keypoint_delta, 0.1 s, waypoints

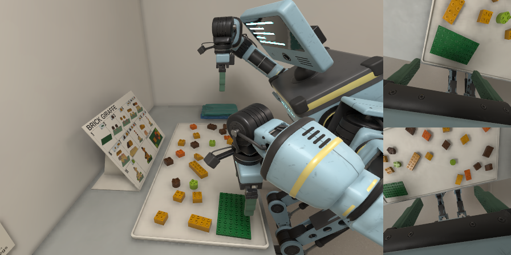R 114 209 819, 0 100 0, 12 0 99, 110. L 119 384 401, 5 99 15, 2 -15 99, 110. Base. Camera 531, -2 44 90, 100 5 0

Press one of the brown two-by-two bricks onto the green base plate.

R500500500 L502498512503506491495497491 B500500500
